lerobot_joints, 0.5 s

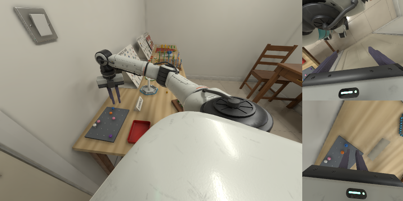R joints 75 50 -64 72 -103 101 60, 543 -391 79, -1 1 -100, -66 -75 0, 23. L joints 21 117 29 136 -35 101 -126, 195 285 290, 0 0 -100, 0 100 0, 128. Torso joints 287. Base. Head -60 39. Camera 113 -74 487, 39 -67 -63, -87 -50 0
{"right_j1.pos": 75.2, "right_j2.pos": 49.7, "right_j3.pos": -63.6, "right_j4.pos": 71.5, "right_j5.pos": -103.5, "right_j6.pos": 101.4, "right_j7.pos": 59.6, "right_grip.pos": 18, "left_j1.pos": 20.6, "left_j2.pos": 116.5, "left_j3.pos": 28.9, "left_j4.pos": 136.3, "left_j5.pos": -35.1, "left_j6.pos": 100.9, "left_j7.pos": -125.8, "left_grip.pos": 100, "t1.pos": 287.4, "forward.pos": 0.0, "left.pos": 0.0, "turn_left.pos": 0.0, "pan.pos": -59.9, "tilt.pos": 39.4}

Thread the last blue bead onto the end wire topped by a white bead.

{"right_j1.pos": 74.6, "right_j2.pos": 42.9, "right_j3.pos": -65.2, "right_j4.pos": 62.9, "right_j5.pos": -106.4, "right_j6.pos": 97.1, "right_j7.pos": 57.7, "right_grip.pos": 18, "left_j1.pos": 20.6, "left_j2.pos": 116.5, "left_j3.pos": 28.9, "left_j4.pos": 136.3, "left_j5.pos": -35.1, "left_j6.pos": 101.0, "left_j7.pos": -125.8, "left_grip.pos": 100, "t1.pos": 287.4, "forward.pos": 0.0, "left.pos": -0.1, "turn_left.pos": 0.0, "pan.pos": -59.9, "tilt.pos": 39.4}
